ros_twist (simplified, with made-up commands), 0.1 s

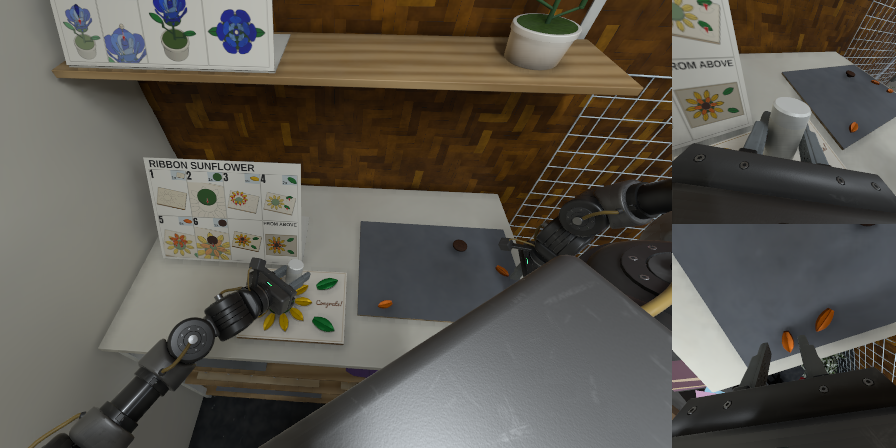R 205 -633 61, 0 0 -100, 75 -67 0, 39. L 491 -141 112, 35 -84 -42, -92 -38 0, 36. Base. Head -29 51. Camera 116 -38 775, 55 -31 -78, -49 -87 0

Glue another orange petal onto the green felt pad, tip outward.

right_twist: {linear: {x: -0.012, y: -0.020, z: -0.005}, angular: {x: 0.00, y: 0.00, z: 0.00}}
right_gripper: {position: 0.039}
left_twist: {linear: {x: 0.000, y: 0.000, z: 0.000}, angular: {x: 0.00, y: 0.00, z: 0.00}}
left_gripper: {position: 0.027}
cmd_vel: {linear: {x: 0.000, y: 0.000}, angular: {z: 0.00}}
head: {pan: 0.00, tilt: 0.00}
